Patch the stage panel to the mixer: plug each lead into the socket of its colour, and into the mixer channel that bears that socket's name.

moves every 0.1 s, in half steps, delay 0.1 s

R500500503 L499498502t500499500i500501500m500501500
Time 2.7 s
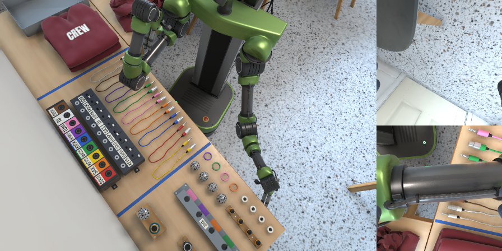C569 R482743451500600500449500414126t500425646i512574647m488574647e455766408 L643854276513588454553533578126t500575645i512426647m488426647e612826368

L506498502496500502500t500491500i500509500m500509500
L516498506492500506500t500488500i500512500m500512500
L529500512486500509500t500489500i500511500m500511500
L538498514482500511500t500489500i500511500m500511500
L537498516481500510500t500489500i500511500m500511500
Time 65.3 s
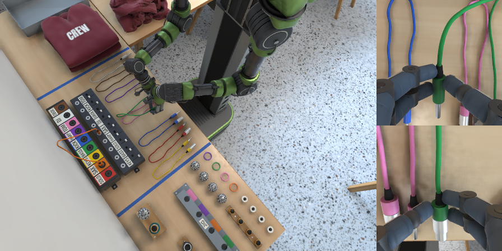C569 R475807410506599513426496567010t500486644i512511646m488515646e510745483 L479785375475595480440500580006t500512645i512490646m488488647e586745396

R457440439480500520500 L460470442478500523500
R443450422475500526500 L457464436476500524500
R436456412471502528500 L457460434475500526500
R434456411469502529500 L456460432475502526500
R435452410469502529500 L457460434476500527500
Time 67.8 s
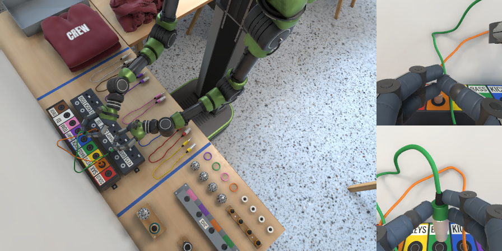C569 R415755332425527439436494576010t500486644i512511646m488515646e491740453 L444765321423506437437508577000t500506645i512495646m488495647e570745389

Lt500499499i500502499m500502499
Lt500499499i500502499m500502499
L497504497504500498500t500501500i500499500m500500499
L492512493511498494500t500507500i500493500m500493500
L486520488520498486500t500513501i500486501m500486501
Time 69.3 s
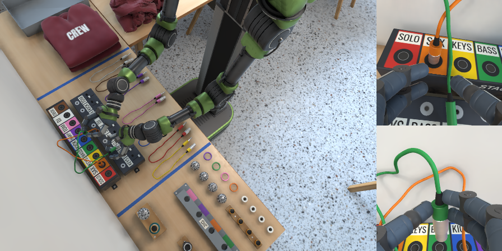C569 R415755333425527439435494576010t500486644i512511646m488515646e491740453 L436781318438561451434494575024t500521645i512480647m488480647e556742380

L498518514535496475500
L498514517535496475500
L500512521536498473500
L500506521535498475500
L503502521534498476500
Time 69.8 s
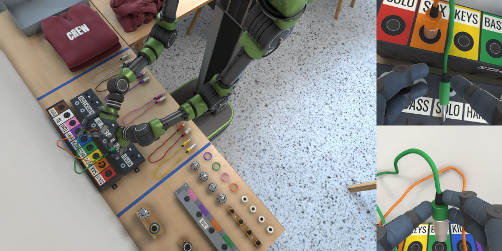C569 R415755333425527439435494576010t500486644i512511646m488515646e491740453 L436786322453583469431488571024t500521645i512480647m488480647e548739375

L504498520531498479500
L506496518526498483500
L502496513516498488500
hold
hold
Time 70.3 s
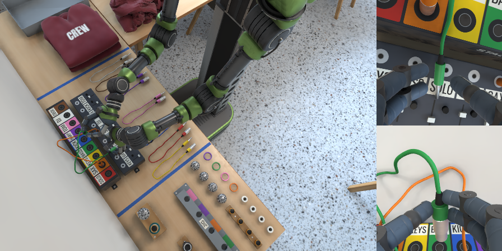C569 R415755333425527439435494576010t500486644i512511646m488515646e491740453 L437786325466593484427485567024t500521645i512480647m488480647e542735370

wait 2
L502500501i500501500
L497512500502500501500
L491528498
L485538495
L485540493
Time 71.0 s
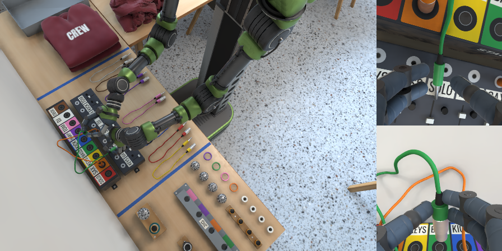C569 R415755333425527439435494576010t500486644i512511646m488515646e491740453 L436788325466593485427484567023t500521645i512481647m488480647e540734369

L487534494
L491528498
L496516499
hold
hold
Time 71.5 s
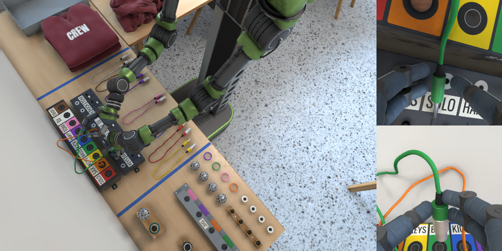C569 R415755333426527439435494576010t500486644i512511646m488515646e491740453 L433796324466593485427484567023t500521645i512481647m488480647e537732367

Lt500496500i500505500m500505500
Lt500495500i500506500m500506500
Lt500495500i500506500m500506500
Lt500495500i500506500m500506500
Lt500495500i500506500m500506500
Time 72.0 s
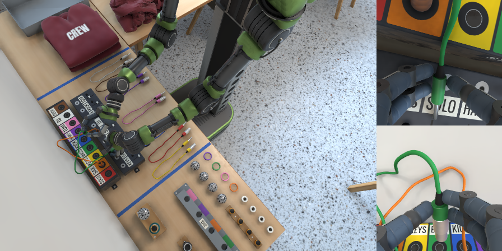C569 R415755333426527439435494576010t500486644i512511646m488515646e491741453 L433796324466593485427484567014t500517646i512486647m488485647e537732367

Lt500500499i500506500m500501500
Lt500495498i500504498m500505498
Lt500486494i500510495m500511495
Lt500479490i500514492m500516492
Lt500479489i500516492m500517492
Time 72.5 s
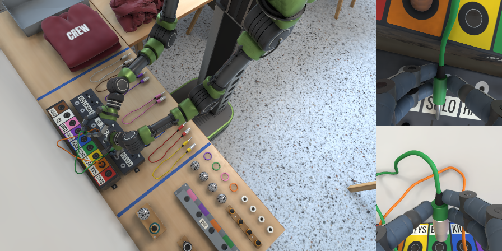C569 R415755333426527439435494576010t500486644i512511646m488515646e491740453 L434796324466593485427484567009t500515645i512490647m488488647e537732367

hold
Lt500481491
hold
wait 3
R498502499499500502500 L502476501499500502500
R495508496497500503500 L501456498497500503500
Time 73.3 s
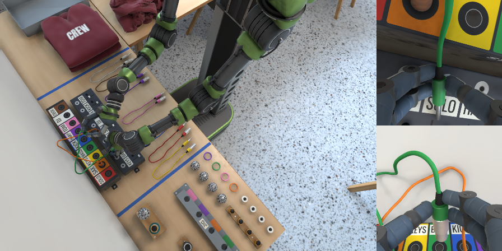C569 R415755333426527439435494576010t500486644i512511646m488515646e491740453 L433796324466593485427484567007t500513644i512490646m488488647e537732367

R495514493496500505500 L499458492486502509500
R494518492496500505500 L499478483476502516500
R494522489495500503500 L499498480469502521500
R492524488495500503500 L500506479466502524500
R492526488495500503500 L501506480465502525500
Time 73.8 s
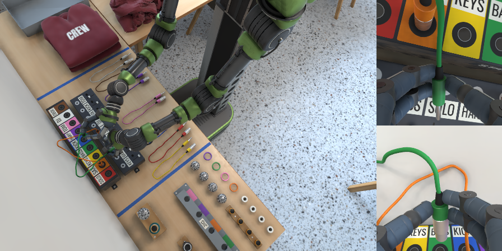C569 R413758331425523438436494576010t500486644i512511646m488515646e490740452 L433790321459588476429486569007t500513644i512490646m488488647e541735370

R491524489495500506500 L503504481465502525500
R492524491495500506500 L505502485465504525500
R494524492496500505500 L506498487465504525500
R495526493497500503500 L508494491465502525500
R497526495497500503500 L509490492465502525500
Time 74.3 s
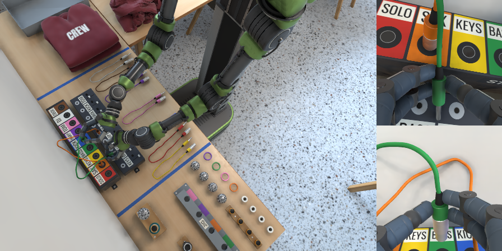C569 R411764328424518437436495576010t500486644i512511646m488515646e488738449 L432791317442569457434491574007t500513644i512490646m488488647e548739375

R497526497 L510488495465502525500
R498526499499500502500 L513486498463502524500
R498524499 L516484503463502524500
R500524500 L518482507463504524500
R502522501 L519480511465504525500
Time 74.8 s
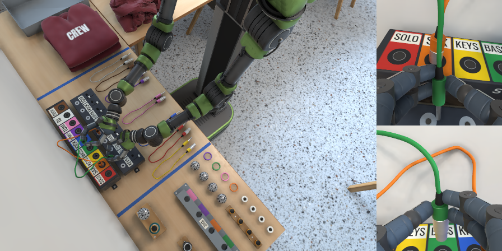C569 R410770327424516437436495577010t500486644i512511646m488515646e486737446 L434788315430544443436498577007t500513644i512490646m488488647e555742379

R500522503 L521478513465504525500
R500522503 L524480515465502525500
R500522503 L524482515466502524500
R503520503 L521500516474502517500
R503514503 L515516510481500513500
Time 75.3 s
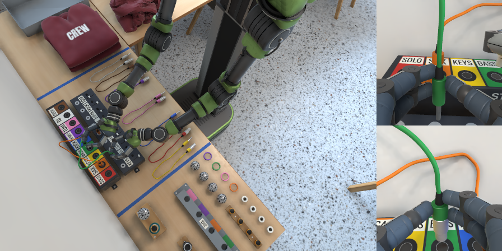C569 R410775327424516437436495577010t500486644i512511646m488515646e485736444 L439784317423514438438505578007t500513644i512490646m488488647e560743383

R502508501 L509518508489500506500
hold
Lt500482492m500518492
hold
hold
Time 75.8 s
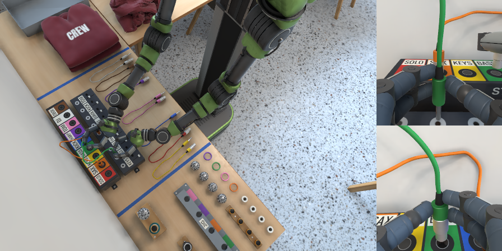C569 R410777327424516437436495577010t500486644i512511646m488515646e485735443 L441786319422505437437508578007t500513644i512490646m488488647e560743382

hold
hold
R503496503
hold
hold
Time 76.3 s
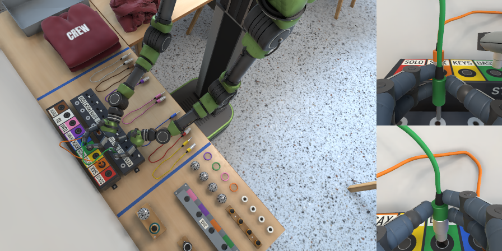C569 R410777327424517437436495577010t500486644i512511646m488515646e485735443 L441786319422505437437508578007t500513644i512490646m488488647e560743382

R502496504
hold
hold
R500506503497500500500 L500506500497500503500
R500512503 L500512500496500505500
R500516503497502500500 L501516498
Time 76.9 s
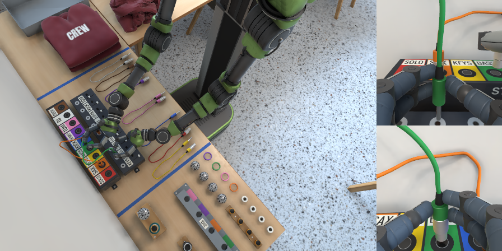C569 R410777327424516437436495577010t500486644i512511646m488515646e485736443 L441786319422504437437508578007t500513644i512490646m488488647e560743382

R499514504499502502500 L503514500
R502512504 L502514501499498502500
R502510504 L502512501
L500508503
hold
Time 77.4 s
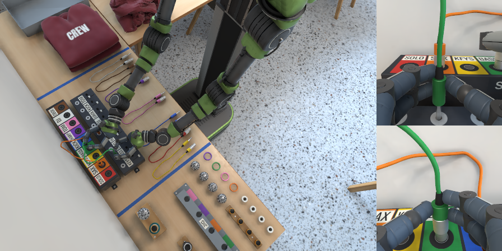C569 R410781327423515438436495577010t500486644i512511646m488515646e484734442 L441790318423502436437508577007t500513644i512490646m488488647e557742380

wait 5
L500498503
hold
hold
R500506503 L500506503
R500514503 L502516501
R500518503 L502522501
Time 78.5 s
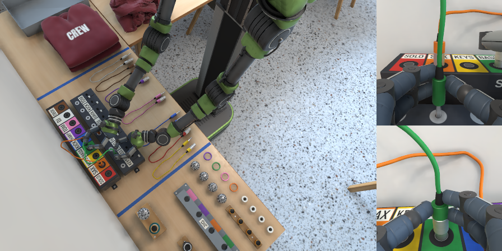C569 R410781327423515438437495577010t500486644i512511646m488515646e484734441 L440791318423502436437508577007t500513644i512490646m488488647e556742380

R502520504 L502526501
hold
R500512506 L500514503
hold
L503510503
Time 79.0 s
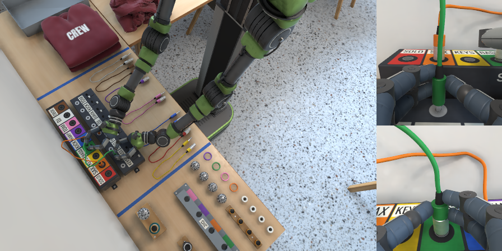C569 R410783327423515438437495577010t500486644i512511646m488515646e482733439 L440793318423501436437508577007t500513644i512490647m488488647e553741378

Lt500483493i500517492m500519491
hold
hold
hold
R502512504 L502516504503500497500
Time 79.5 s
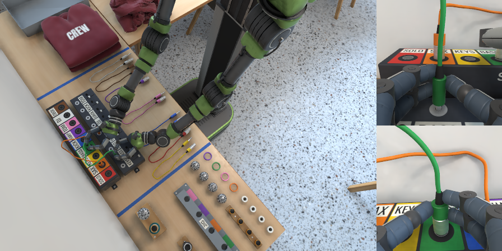C569 R410784327423515438437495577010t500486644i512511646m488515646e482733439 L440794318423501436437508577007t500514645i512490646m488488646e553741378

R502516504 L500524503
R502518504 L500530503504500495500
R502518504 L502530501504500495500
R502516504503498497500 L500524503
R499516504504498493500 L500518503
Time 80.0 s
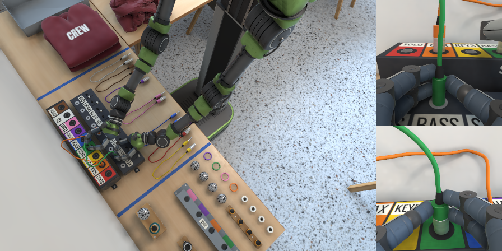C569 R410784327423514438437495577010t500486644i512511646m488515646e482732438 L440796318423503436437508577007t500513644i512490646m488488646e551740376

hold
Lt500480491i500516493m500517493
R500516503503500497500
hold
hold
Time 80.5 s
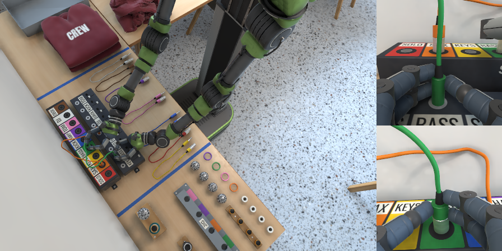C569 R410784327424517438436495577010t500486644i512511646m488515646e481732438 L440797318423503436437508577007t500512644i512489647m488488647e550740376

hold
R502508504500500500500 L502510501
R500502506497500503500 L502502501t500486493i500513494m500513494
R502500504t500511495i500491496m500489495 L502498501t500495498i500505498m500505498
R502498504t500501499i500502499m500499498 L502498501t500501500i500499500m500499500
Rt500493502i500509501m500505500 Lt500502500i500498500m500498500
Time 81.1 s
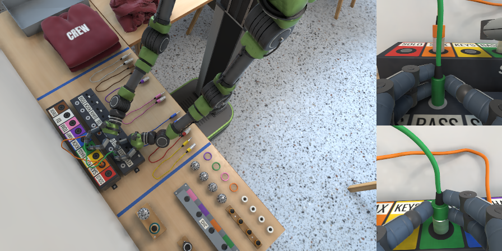C569 R410784327423515438437495577010t500486644i512511646m488515646e482733439 L440796318423504436437508577008t500513644i512489647m488487647e552740377

Rt500492502i500510501m500506500 L502498501t500503500i500497500m500497500
Rt500492502i500510501m500506501 Lt500504500i500496500m500496500
Rt500496501i500504501 Lt500506501i500493500m500496500
Rt500499500i500501500m500504500 Lt500503501i500495500
Rt500501500
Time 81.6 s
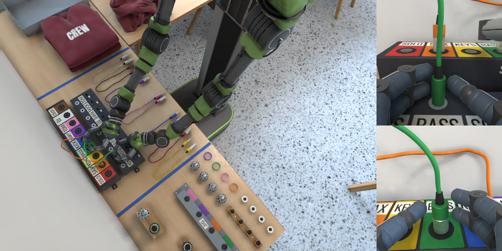C569 R410784327423515438437495577028t500477646i512522647m488521647e483733440 L440796318423504436437508577018t500518645i512483647m488482647e552741378

Rm500502500
R509496511 L509496511t500501500
R523490522m500500501 L524492524
R541482538 L544486541i500501500
R556470551m500499500 L561476555
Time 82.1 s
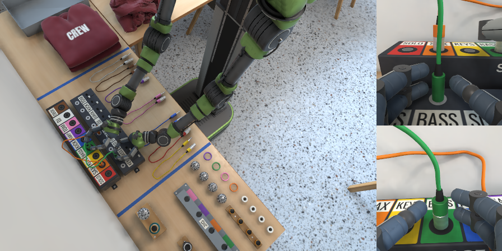C569 R412784329423516438436495577027t500478646i512521647m488523647e484735442 L442796320423504437437508577022t500520645i512480647m488481647e555742379

R568458562 L574464561501500498500
R578448565501500498500 L584450562504500495500
R578454557507500492500m500499500 L585444545509498492500
R571472538513500485500 L578446517516496488500
R562494520518500479500 L569452491521494481500
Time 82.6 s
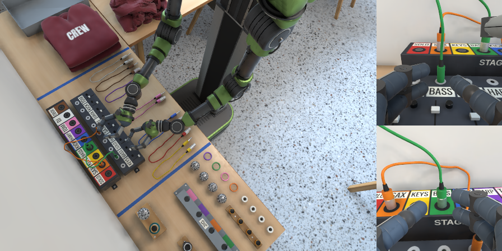C569 R428775341424519438436495577027t500478646i512521647m488522647e498743461 L459787331423510437437507577022t500520645i512481647m488481647e578746394

R559514506524500476500 L563458473527494478500
R557528499528500471500 L566462464531492474500
R557534499530502468500 L571468461533492471500
R558534500530502468500 L574474464535492469500
R563532504533502468500 L579482468535490469500
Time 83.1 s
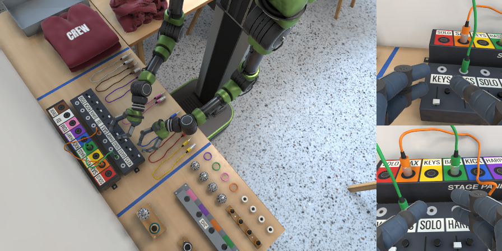C569 R441780341431545443435495575026t500478646i512521647m488521647e501744465 L473779324430537438435503576022t500520645i512481647m488481647e587745402

R567532505533500468500 L580488472535490469500
R570532508532500467500 L583492477533490468500
R573532510530500468500 L584494480533492468500
R576532513530502468500 L587496485535492469500
R579530516532500467500 L588498487535492469500
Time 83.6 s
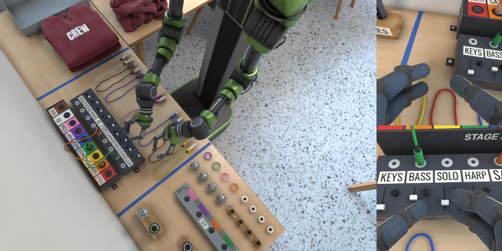C569 R457788342445572457433494574026t500478646i512521647m488521647e502744461 L491778318447566448431501572022t500520645i512481647m488481647e585745404

R581530517532500467500 L587498491533492471500
R584528520532500467500 L582496494531492471500
R587528522530500468500 L569496499525494477500
R588526524530500468500 L552496501520496483500
R588524526532500467500 L533496502512498489500
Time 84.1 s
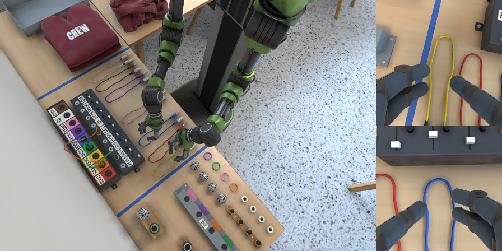C569 R475795345466591476432494573026t500478646i512521647m488521647e502743456 L509778316465586462427501568022t500520645i512481647m488481647e581745401

R588520526532500467500
R590516528532500467500
R590514528530500468500
R587508528529500470500
R582504524528500471500
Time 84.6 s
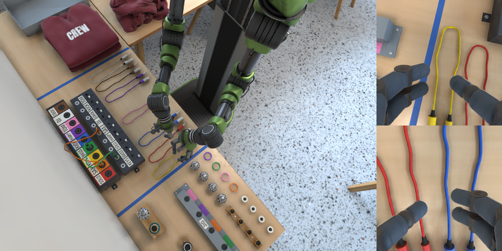C569 R496800351490600498431495572026t500478646i512521647m488521647e503741450 L512777316469588465427501568022t500520645i512481647m488481647e580745399

R568500522524500476500
R552498516517500480500
R532498512510500488500
hold
hold
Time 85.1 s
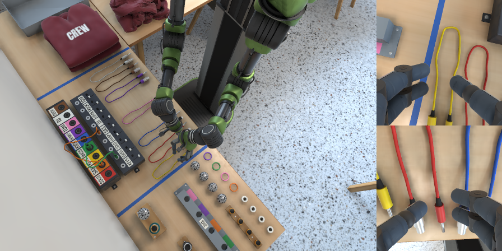C569 R509800354506599512430496571026t500478646i512521647m488521647e503739446 L512777316469588465427501568022t500520645i512481647m488481647e580745399

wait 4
R499500502
hold
hold
hold
B500503500
B500513500
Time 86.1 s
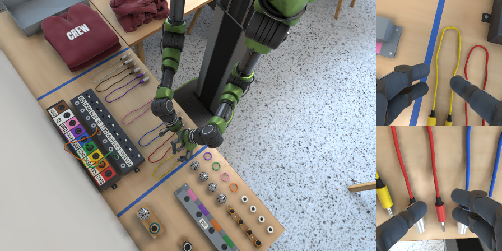C569 R509800354506599512430496571026t500478646i512521647m488521647e503739445 L512777316469588465427501568022t500520645i512481647m488481647e580745399

B500528500
B500541500
B500548501
B500548501
B500543500
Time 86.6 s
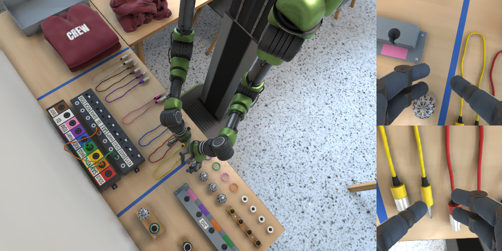C569 R521800339506599512430496571026t500478646i512521647m488521647e513739433 L525778301469588465427501568022t500520645i512481647m488481647e590745387

B500531500
B500516500
hold
L495496509
hold
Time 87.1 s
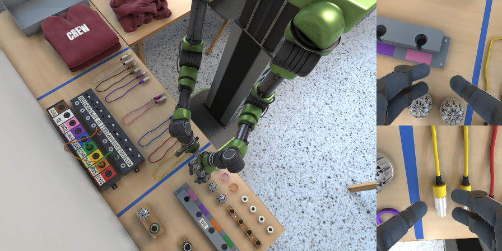C569 R528800331506599512430496571026t500478646i512521647m488521647e522739423 L532777293469588465427501568022t500520645i512481647m488481647e600745376

hold
hold
hold
hold
hold
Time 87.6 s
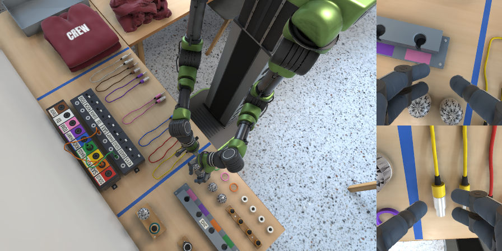C569 R528800331506599512430495571026t500478646i512521647m488521647e522739422 L532778292469588465427501568022t500520645i512481647m488481647e599745376

hold
hold
hold
hold
R500514503
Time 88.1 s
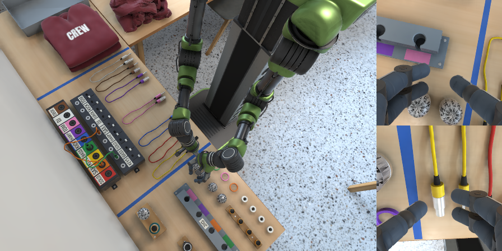C569 R528800331506599512430496571026t500478646i512521647m488521647e522739422 L532777293469588465427501568022t500520645i512481647m488481647e599745376

R499530502
R499544502501500498500
R500546500
R499540502
R500530503t500505500i500496500m500495500
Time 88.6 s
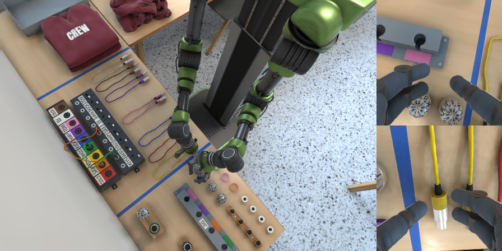C569 R527808331507599513430496571026t500478646i512521647m488521647e522739421 L532777293469588465427501568022t500520645i512481647m488481647e599745376

R500520503i500495500m500494500
R500510503t500506500i500495500m500494500
R500504503t500506500i500495500m500494500
Rt500503500i500495500m500499500
Rt500500499i500495500
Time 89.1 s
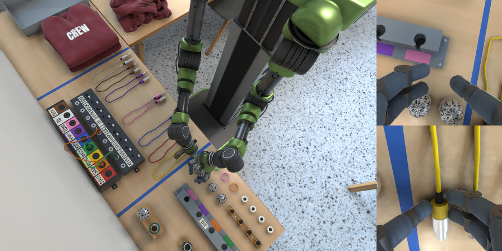C569 R528811331507599513430496571015t500484646i512515647m488516648e522738420 L532777293469588465427501568022t500520645i512481647m488481647e599745376

Ri500495500
Rt500505498i500498499m500494498
Rt500514495i500493497m500489496
Rt500521491i500487494m500484493
Rt500522490i500485493m500482492
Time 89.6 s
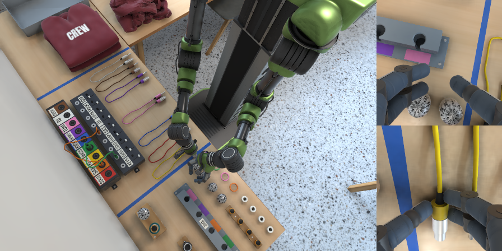C569 R527811331507599513430496571012t500485645i512513646m488515647e522738420 L532777293469588465427501568022t500520645i512481647m488481647e599745376

R502498501
R500482503t500520491
R497460503
R486442509496500502500
R470434519493500505500 L499498507
R444442534489500509500 L492502525505500494500
